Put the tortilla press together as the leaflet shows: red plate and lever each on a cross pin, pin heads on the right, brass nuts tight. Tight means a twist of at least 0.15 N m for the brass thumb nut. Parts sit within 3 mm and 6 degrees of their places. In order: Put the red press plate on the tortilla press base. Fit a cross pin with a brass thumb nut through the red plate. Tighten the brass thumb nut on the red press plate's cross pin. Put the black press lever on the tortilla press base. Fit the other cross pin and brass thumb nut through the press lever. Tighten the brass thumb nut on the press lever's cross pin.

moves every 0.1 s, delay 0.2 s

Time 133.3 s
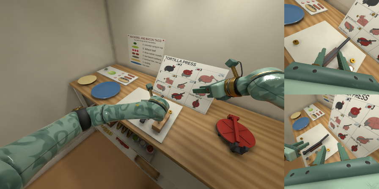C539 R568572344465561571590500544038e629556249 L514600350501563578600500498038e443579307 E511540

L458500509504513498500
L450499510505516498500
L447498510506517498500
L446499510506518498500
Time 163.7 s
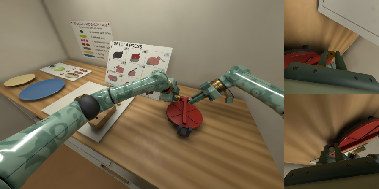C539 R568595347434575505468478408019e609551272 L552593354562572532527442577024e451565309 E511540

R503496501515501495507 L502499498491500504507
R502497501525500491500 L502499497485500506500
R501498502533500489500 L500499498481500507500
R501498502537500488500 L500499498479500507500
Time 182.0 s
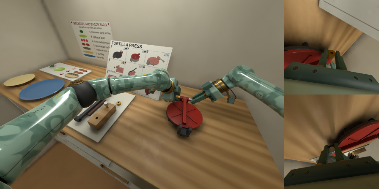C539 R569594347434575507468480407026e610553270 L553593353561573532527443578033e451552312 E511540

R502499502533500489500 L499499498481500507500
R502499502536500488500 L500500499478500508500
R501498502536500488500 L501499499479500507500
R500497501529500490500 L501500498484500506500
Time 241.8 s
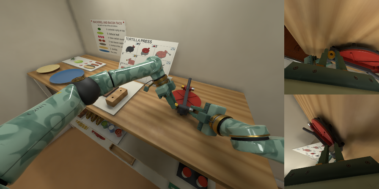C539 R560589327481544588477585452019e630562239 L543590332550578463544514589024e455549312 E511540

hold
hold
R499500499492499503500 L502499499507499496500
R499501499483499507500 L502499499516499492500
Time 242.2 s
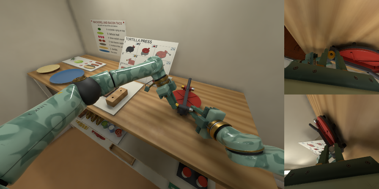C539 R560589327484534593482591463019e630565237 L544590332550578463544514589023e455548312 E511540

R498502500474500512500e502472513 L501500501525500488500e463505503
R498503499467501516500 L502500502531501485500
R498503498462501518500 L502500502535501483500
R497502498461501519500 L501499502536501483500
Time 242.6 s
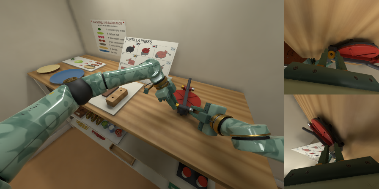C539 R560589327478553582474578443019e631558240 L544590333559579482543488590023e445550313 E511540

R497502498462501519500 L501499502536502483500
R497501498462501519500 L502498501536502483500
R497500498467501516500 L501498501532501485500
R497499499475501512500 L501498500524501489500
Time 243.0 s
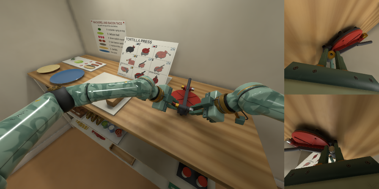C539 R560590326460581542460526412019e629548248 L545589334578559521532434568023e430559311 E511540

R498499499485501508500 L499498500515501494500
R500499499 L497499501
R502499499499501501500 L497500501
R502499499
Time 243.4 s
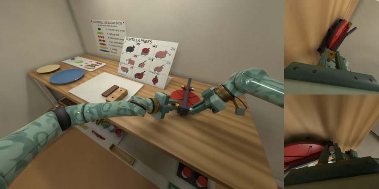C539 R559590325445583510459483411019e624547256 L545588334587533537518409538023e425575304 E511540

L497500502
hold
hold
R502498500508501498510 L499500500492499503510
R502498501518501495507 L500501498483500508507
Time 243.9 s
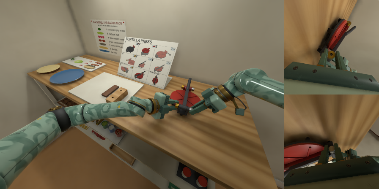C539 R559590325444582510458482411019e624547256 L545588334587533537519409537023e425575304 E511540

R502498501527500490500 L501502497475500513500
R501499502532500485500 L499502498468500516500
R501498503536500483500 L497501500464499518500e523458513
R501498502538500483500 L498500499462500519500e532478508
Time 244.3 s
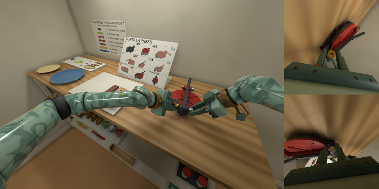C539 R560590326454581535458514411026e628548250 L545589333581553525530426561030e427564309 E511540

R501498501539499482500e504533478 L500501496461501519500
R501497502540500482500e498550477 L500500496461501519500
R501496502536501484500e494551477 L500498496466501516500
R501496500527501488500e493537482 L500498496474500512500
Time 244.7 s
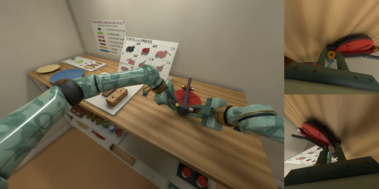C539 R560589327472559576470570434026e631555240 L544590333562577486543481588030e440551313 E511540

R501498500512501494474 L500500498488500506470e522502496
R501500500496501502500 L500501499505500498500
R500502500482500509500 L500502501519500491500
R500503500470501514500e504472518 L500502502530500487500
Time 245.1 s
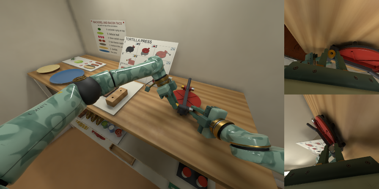C539 R560588327479538590481589458019e629570234 L544589332551578463544513589024e456548312 E511540

R500503500464501517500 L500502503536500484500
R500503499461501519500 L500501504539501482500
R499503499460502519500 L500501504540502481500
R499503499460502519500 L501500502539502481500e473546485
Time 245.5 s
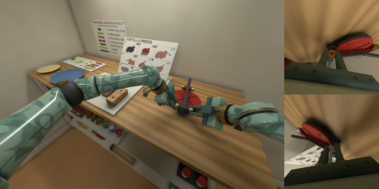C539 R560589327467569565466555424019e631560240 L545589333568573500540462584023e440552313 E511540

R499502499463501517500 L501499502536501483500e482558478
R499501499472501513500 L500499501529501487500
R499500499484501508510 L500499501517501493510
R499500500500501500507 L499500500501501501507
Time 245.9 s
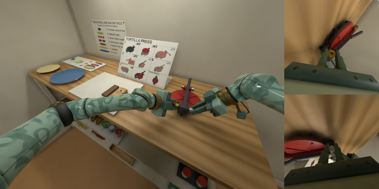C539 R560589325446582521458495409019e627553251 L545588334585542533522416549023e428571307 E511540

R500501502515501492500 L499501499485501508500
R502500502529501486500 L498501498471500514500
R502500502537501483500 L498501497463500518500e519450520
R502499502540500482500 L498500497461501519500
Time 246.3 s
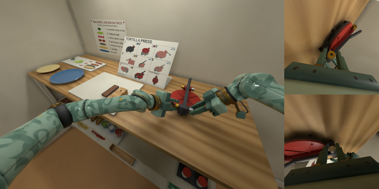C539 R560590326450582527457504410026e626553252 L545589334583547529526420554030e427572306 E511540

R501497502540500481500 L499500496460501519500
R500496502540500481500e500536476 L500500496460500519500
R500496501539500483500e492552473 L500499496462501518500
R501497500531501486500e490545476 L500498496470501514500
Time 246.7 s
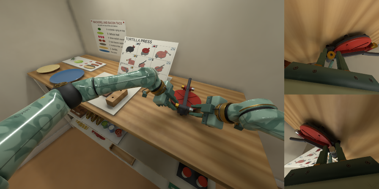C539 R560589327471563572468564430026e630558241 L544590333565576492542474587030e438554313 E511540

R501498500520501491474 L501499496481501509470
R501500500503501499500 L500500498498500501500
R500502500487500506500 L500501500514500494500
R500503500473500512500 L500502502527500488500
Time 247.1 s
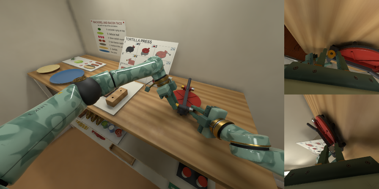C539 R560588327479537591481589459019e627575232 L544590332551578462544514589024e456549312 E511540

R500503499464501517500 L500502503535500484500
R500503499460502519500 L500502503539500482500
R499503499459501520500 L500501503541501481500
R499502499460501519500 L501500503540502481500e470540487
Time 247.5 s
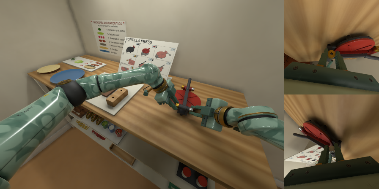C539 R560589327469566568467559427019e629567239 L545590333566575497541468585024e442552313 E511540

R499501498462502518500 L501499502538502482500e479558479
R499500499470502515500 L501499501531501486500
R499500499479501510510 L500499500522501490510
R500500500495501503507 L500500500506501498507
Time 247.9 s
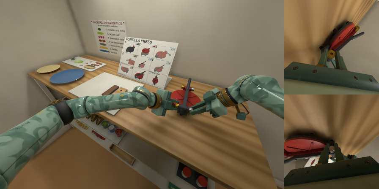C539 R560589326448582523458499409019e626559251 L545589334584544532524418551024e428569307 E511540

R500500501511501495500 L500500499489501505500
R501500501525501488500 L499500497475501512500
R502499502536501483500 L498501497465500518500e516449521
R502499502540500481500 L498501497460500520500
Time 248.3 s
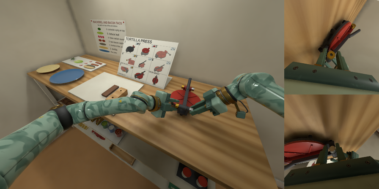C539 R560590326448582525457500410026e624558252 L545589334584545531525418552031e427574305 E511540

R502498502541500480500 L498500496459500520500
R501497502541500481500 L499499496459500519500
R499496501540500482500e496537472 L500499496461501518500
R500496500533500485500e490543474 L501498495468501515500
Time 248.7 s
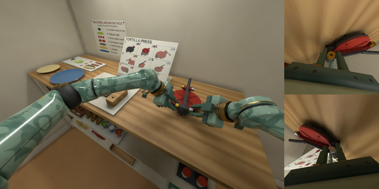C539 R560589327470565569467561428026e629564241 L544590333566575495541469586031e437555312 E511540

R501498500524500489500e491533479 L501498496477501511500
R501500500514501494500 L500500497487500506500
R500500500 L499500499495500502500
L499500499
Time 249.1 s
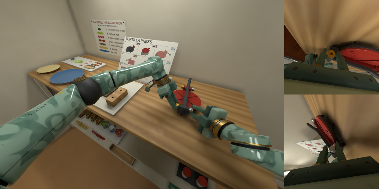C539 R560588327479535591482590461026e626578231 L544589332550577461544516588031e456548312 E511540

hold
hold
hold
hold
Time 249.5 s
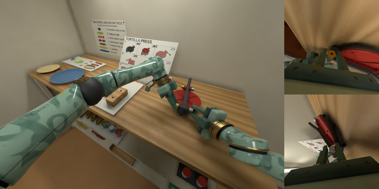C539 R560588327480533592482591463026e626580230 L544589332549577459544518588031e458548312 E511540

R500500499492500503474 L500500501508500497469
R500501499483500508500 L501501501517500493500
R500502499473500512500e508471520 L500501502526499488500
R500502498465500516500 L500500503534500484500
R499503498461501519500 L500500504539501482500
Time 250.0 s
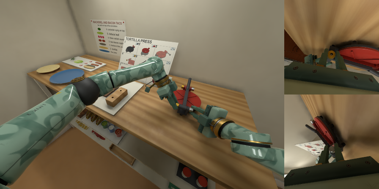C539 R560589327478543587478585452019e626577232 L545590332553579469544505590023e452549313 E511540

R499502498459501520500 L500499504541501481500
R499502497460501519500 L500499503540502481500e469537489
R499501497462501518500 L501498502538502482500e478556480
R499499498469501515500 L500497501531501486500
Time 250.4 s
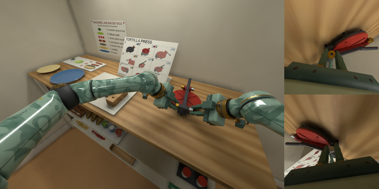C539 R560590326461576552461538416019e628564244 L545590334574566512536446576023e434557312 E511540

R499499499478501511510 L499498500523501490510
R499499500494501503507 L499499499507501497507
R500499501510501495500 L499501499491501504500
R502501501524501488500 L499501500476500512500
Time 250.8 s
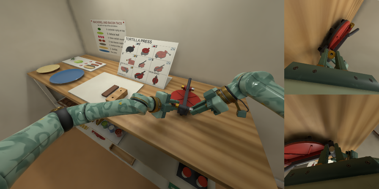C539 R560590325443581514458486410029e623560254 L545588334586536536520411541033e427577303 E511540

R502501502535501484500 L498502498465500517500e516450522
R502499502540501482500 L498501497460500520500
R501498502541500481500 L498501497459500520500
R501497502541500481500 L499500497459501520500
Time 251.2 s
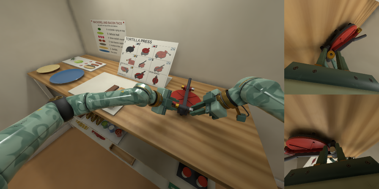C539 R560590326456580540458521412026e626562247 L545589334579557521531432566030e430564310 E511540

R500497502540500481500e496535471 L500500496460501519500
R500496500533500485500e491537474 L501498496467501515500
R500497499524500489474 L500498496476501511470
R500499500509500496500 L500500498492500504500
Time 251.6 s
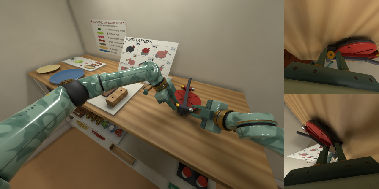C539 R560589327475552582473577442026e628572235 L544590333558578478543493590030e447551313 E511540

R499501500493500504500 L501500500508500497500
R499502500478500510500e506478518 L501501501522500490500
R499503500467501515500 L501501503533500485500
R499503499461501518500 L501501503539500482500
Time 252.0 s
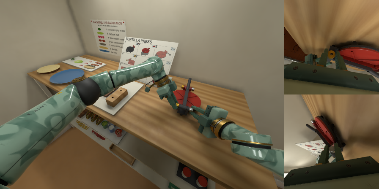C539 R560588327478541588479586454019e626577231 L544590332553578467544509589024e453549312 E511540

R499503498460501520500 L501501503540501481500
R499502498460502520500 L501500503539502481500
R499502498460502519500 L501499502538502482500e476553482
R498500499466501516500 L501498501534501484500
